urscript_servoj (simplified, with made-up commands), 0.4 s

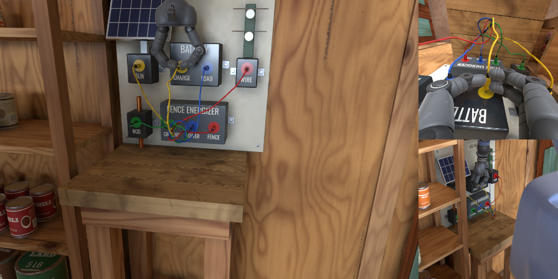R joints 112 15 -109 90 -73 15 50, 845 36 1049, 12 5 -99, -41 91 -1, 3, tips 0 -15 160, 15 9 161, -15 12 162. Torso joints 674. Camera 160 -465 1093, 83 48 -29, 50 -86 2
servoj([1.9550, 0.2674, -1.8994, 1.5662, -1.2693, 0.2586, 0.8766])
rq_move(249)
set_thumb([0.000, -0.015, 0.160])
set_index([0.015, 0.009, 0.161])
set_middle([-0.015, 0.012, 0.162])
set_torso([0.674])

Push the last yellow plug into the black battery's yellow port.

servoj([1.9506, 0.2523, -1.9029, 1.5311, -1.2691, 0.2642, 0.8580])
rq_move(255)
set_thumb([0.000, 0.004, 0.147])
set_index([0.015, -0.006, 0.151])
set_middle([-0.015, -0.005, 0.151])
